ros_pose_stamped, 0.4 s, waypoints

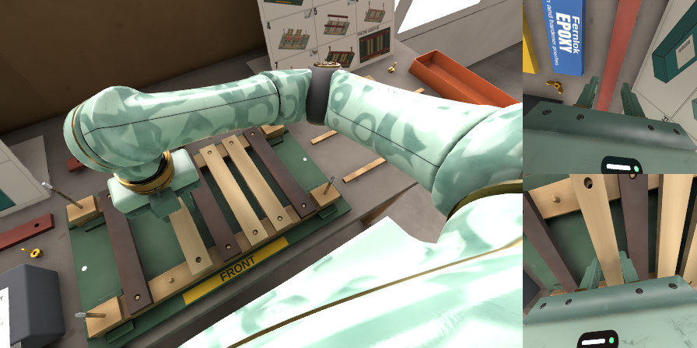R 377 11 882, 0 0 -100, 0 -100 0, 33. L 509 464 882, -1 0 -100, 100 -1 -1, 42. Base. Head -30 59. Camera 155 -34 1286, 45 -26 -86, -50 -87 0
right_pose: {position: {x: 0.3766, y: 0.0107, z: 0.8819}, orientation: {x: -1.000, y: 0.001, z: -0.002, w: 0.002}}
right_gripper: {position: 0.0331}
left_pose: {position: {x: 0.5087, y: 0.4644, z: 0.8821}, orientation: {x: -0.711, y: -0.703, z: 0.003, w: 0.006}}
left_gripper: {position: 0.0421}
base: {forward: 0.0000, left: 0.0000, turn_left: 0.000}
head: {pan: -0.524, tilt: 1.028}

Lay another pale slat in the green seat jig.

right_pose: {position: {x: 0.3767, y: 0.0115, z: 0.8795}, orientation: {x: -1.000, y: 0.001, z: -0.001, w: 0.003}}
right_gripper: {position: 0.0000}
left_pose: {position: {x: 0.5086, y: 0.4641, z: 0.8823}, orientation: {x: -0.711, y: -0.703, z: 0.003, w: 0.005}}
base: {forward: 0.0001, left: 0.0001, turn_left: 0.000}
